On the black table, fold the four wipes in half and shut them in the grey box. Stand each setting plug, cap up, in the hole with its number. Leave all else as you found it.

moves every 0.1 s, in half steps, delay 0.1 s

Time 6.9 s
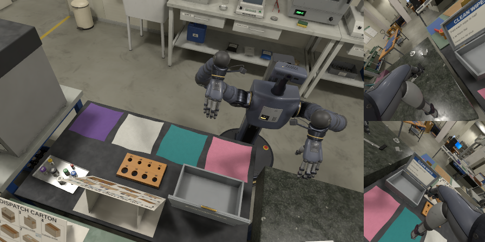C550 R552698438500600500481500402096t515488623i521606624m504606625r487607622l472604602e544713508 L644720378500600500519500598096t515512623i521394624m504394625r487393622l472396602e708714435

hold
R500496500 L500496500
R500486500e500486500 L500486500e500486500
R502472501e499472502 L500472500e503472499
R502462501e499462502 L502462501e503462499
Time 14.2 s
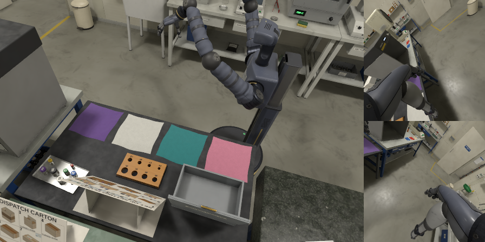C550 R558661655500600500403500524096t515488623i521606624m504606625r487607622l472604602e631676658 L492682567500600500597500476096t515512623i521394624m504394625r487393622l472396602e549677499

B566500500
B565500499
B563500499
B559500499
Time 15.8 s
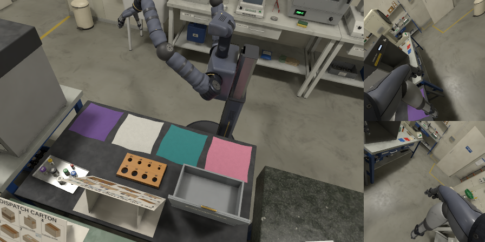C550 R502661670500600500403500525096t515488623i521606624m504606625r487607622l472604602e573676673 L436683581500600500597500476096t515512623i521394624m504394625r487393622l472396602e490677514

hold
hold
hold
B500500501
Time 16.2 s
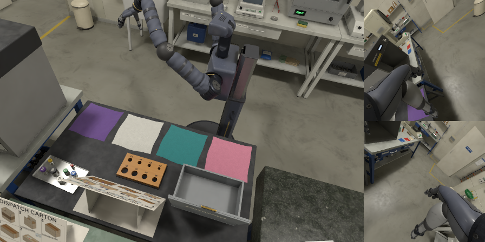C550 R503661669500600500403500525096t515488623i521606624m504606625r487607622l472604602e573676673 L437682581500600500597500476096t515512623i521394624m504394625r487393622l472396602e490677514

B500500504
B500500510
B500500518
B500500525
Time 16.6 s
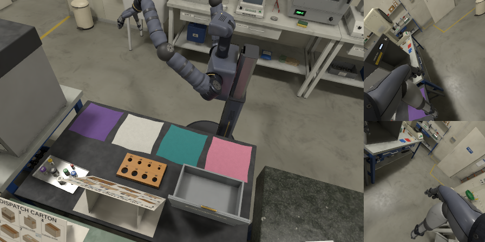C550 R500661668500600500403500523096t515488623i521606624m504606625r487607622l472604602e571676673 L436682579500600500597500477096t515512623i521394624m504394625r487393622l472396602e491677513

R498500496 L498500496 B500500531
B500500536
B500500542
L501500498 B500500548
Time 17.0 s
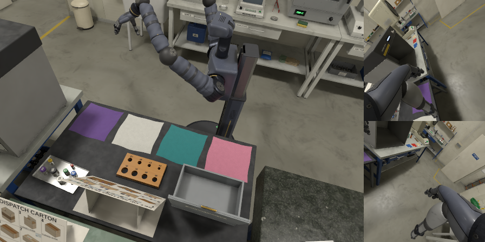C550 R489661659500600500401500513096t515488623i521606624m504606625r487607622l472604602e560676671 L434682563500600500599500487096t515512623i521394624m504394625r487393622l472396602e494677504

R499498497 L500500496 B500500553
B500500558
B500500563
R499500497 B500500567
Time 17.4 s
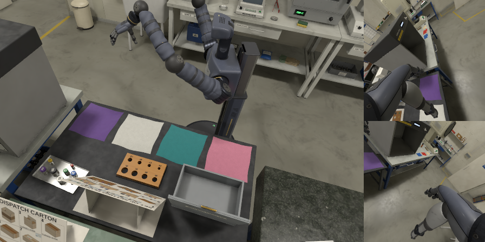C550 R471661641500600500400500496096t515488623i521606624m504606625r487607622l472604602e541676665 L434683537500600500600500504096t515512623i521394624m504394625r487393622l472396602e503677490

B500500570
B500500574
B500500577
B500500579
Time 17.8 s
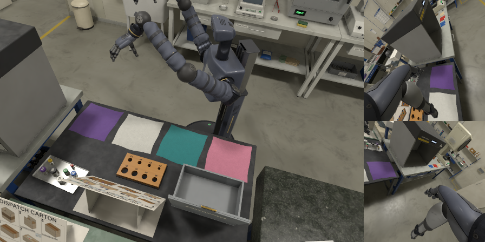C550 R454661613500600500403500474096t515488623i521606624m504606625r487607622l472604602e517676652 L440683504500600500597500526096t515512623i521394624m504394625r487393622l472396602e517677473

B500500581
B500500583
L503498499 B500500584
B500500584
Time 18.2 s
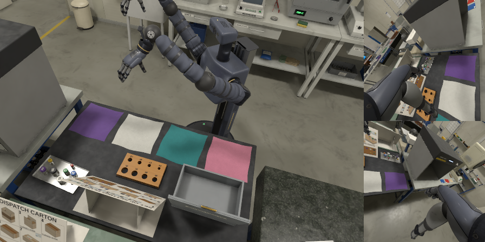C550 R442661578500600500413500451096t515488623i521606624m504606625r487607622l472604602e493676632 L456683469500600500587500549096t515512623i521394624m504394625r487393622l472396602e538677459

B500500583
B500500583
B500500582
B500500580
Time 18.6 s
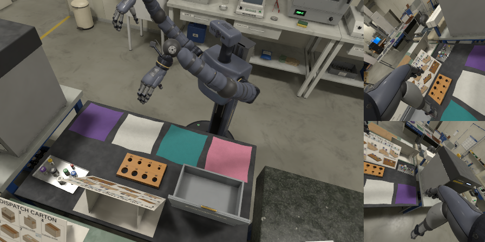C550 R440661541500600500428500430096t515488623i521606624m504606625r487607622l472604602e475676606 L480682439500600500572500570096t515512623i521394624m504394625r487393622l472396602e563677449

B500500577
B500500575
B500500572
B500500568
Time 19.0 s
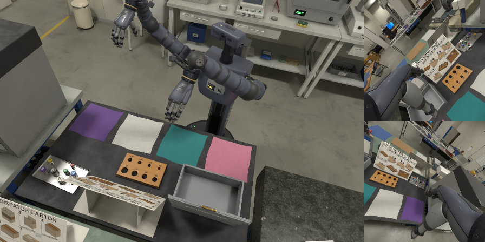C550 R446661507500600500446500416096t515488623i521606624m504606625r487607622l472604602e465676578 L509682417500600500553500585096t515512623i521394624m504394625r487393622l472396602e587677447

B500500563
L499500502 B500500559
B500500554
R499500502 B500500549
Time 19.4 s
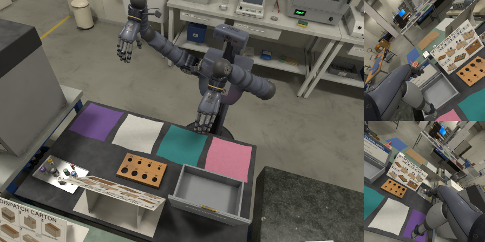C550 R456661481500600500464500407096t515488623i521606624m504606625r487607622l472604602e462676554 L536682405500600500536500593096t515512623i521394624m504394625r487393622l472396602e607677449

B500500544
B500500538
R499500502 B500500531
L497500501 B500500525
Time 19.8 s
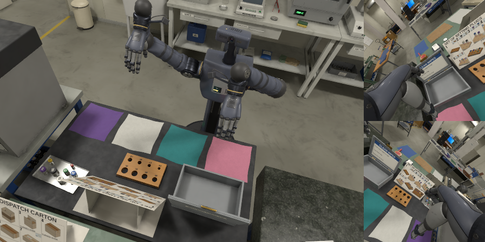C550 R466661465500600500476500403096t515488623i521606624m504606625r487607622l472604602e462676537 L555682400500600500524500597096t515512623i521394624m504394625r487393622l472396602e621677453

R498500503 B500500519
B500500513
R498498503 L499500502
hold
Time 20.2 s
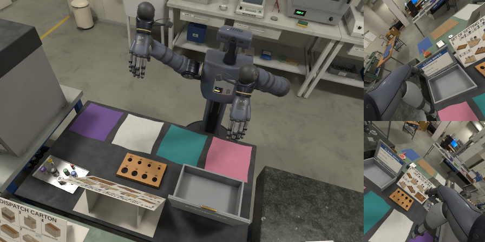C550 R470661459500600500481500402096t515488623i521606624m504606625r487607622l472604602e463676529 L562683398500600500519500598096t515512623i521394624m504394625r487393622l472396602e626677455

R499500502 L499498502
hold
hold
hold
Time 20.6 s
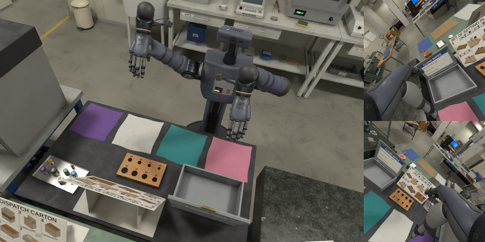C550 R470661459500600500481500402096t515488623i521606624m504606625r487607622l472604602e463676529 L562682398500600500519500598096t515512623i521394624m504394625r487393622l472396602e626677456

R508508498 L505508503
R515520497t500501500i500499500r500499500 L509516505t500499500i500501500r500501500l500501500
R524528495m500499500 L513524505m500501500
R529534494499500497500t500502501i500499501m500498500r500499500l500499501 L515528506501502503500t500498501i500501501m500502500r500502500l500501500
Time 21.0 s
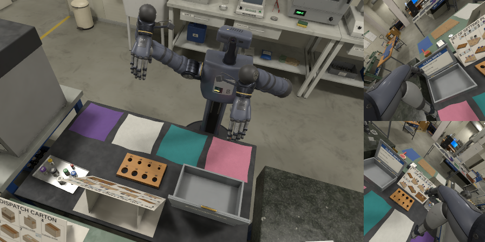C550 R472664459500600500481500402096t515489623i521605624m504606625r487606622l472604602e462677529 L563685399500600500519500598096t515511623i521395624m504394625r487394622l472397603e629678455

R535538492t500501500r500499500 L517532507t500499500r500501500
R537544492m500498500r500498500 L518536508502502501500m500502500r500501500l500500501
R541550489i500499500r500499500 L521542512502502501500i500501500r500501500
R544554489499500497500t500501501i500499500m500498500r500498500l500499501 L522544513501504503500t500499501i500501500m500502500r500502500l500501501
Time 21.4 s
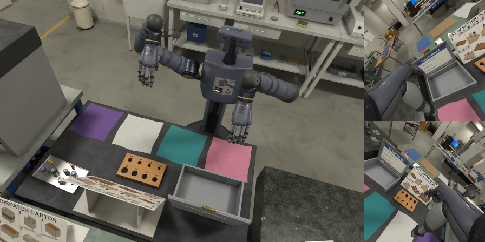C550 R480673457501600500481500402096t515490623i521603625m504604625r488604622l472603603e459681530 L566692401499600500520500598096t515510623i521397625m504396625r488395622l472397603e637682451

R548556489r500499500 L523546511
R548558489499500497500t500502501m500498500r500498500l500498501e491516504 L523548511t500498501m500502500r500502500l500502501e548524493
R548558489499500497500i500503499 L525550512501502503500i500497499e548526493
R548560489499500497500t500502500i500503499m500498500r500498500 L525550512501504503500t500498500i500497499m500502500r500502500e547526495
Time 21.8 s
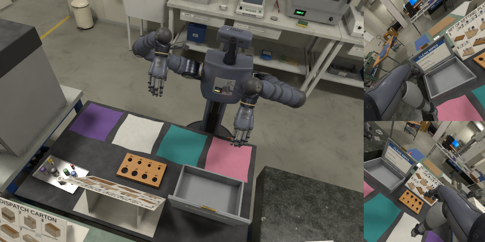C550 R490686454502600499481500402094t515491624i521598627m504602625r488602622l472600605e456686530 L571703403497600500522500598093t515509624i521402627m504398625r488398622l472399604e648688449

R551562488499500497500t500508502i500502499l500501500 L525550512t500492502i500498499
R551562488499500497500t500502500i500503499m500498500r500498500l500501500 L525550512502502501500t500498500i500497499m500502500r500502500l500499499
R548560489499500497500t500507501i500503499m500498500 L523550511501502503500t500493501i500497499m500502500l500501501
R548560489t500518502i500497501m500495501r500498500l500499501 L525550512501502503500t500483502i500503501m500505501r500502500l500502501
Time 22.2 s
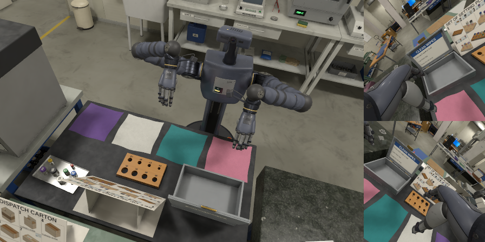C550 R502699452504600499481499402087t515496625i521596627m504600625r488600622l472600605e455688529 L577714406495600501524500597087t515504625i521404627m504400625r488400622l472399604e658694448

R551560488499500497500t500498499i500503498m500499500 L525550512501504503500t500502499i500497498m500501500l500500501
R551560488t500494498m500499500r500498500l500499500e505498484 L525550512t500506498m500501500r500502500l500501500
R549560487499500497500i500503498 L525550512500502500500i501497498l500501501
R548560489t500504500i500499500m500497500r500498500l500499501 L524550514502502501500t500496500i500501500m500503500r500502500l500503501
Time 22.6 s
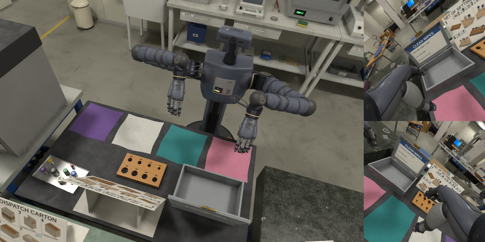C550 R513713449505600498480499402085t515498625i521598626m504598625r488598622l472598605e455689525 L582725409494600501526501596085t515502625i521402626m504402625r488402621l472402605e667701448

R550560490499500497500t500501500i500498500m500498500 L524550514501502503500t500499500i500502500m500501500
R551560488t500509501i500495501m500498500r500498500l500499501 L525550512501502503500t500491501i500505501m500502500r500502500l500501501
R551560488498500499500t500498500i500498500l500501500 L525550512501504503500t500502500i500502500e536520514
R549562487498500499500t500505500i500498500m500498500r500498500l500498501 L525550512t500495500i500502500m500502500r500502500l500501501e536524514
